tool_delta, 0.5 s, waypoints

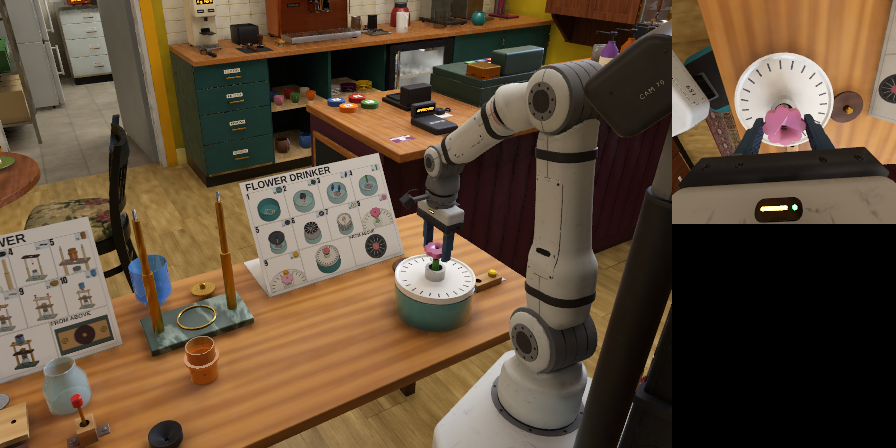R 226 648 1066, 1 100 0, -47 0 88, 57. Base. Camera 818, -1 48 88, 100 1 0

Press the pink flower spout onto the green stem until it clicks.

R500501517500500500490 B500500500
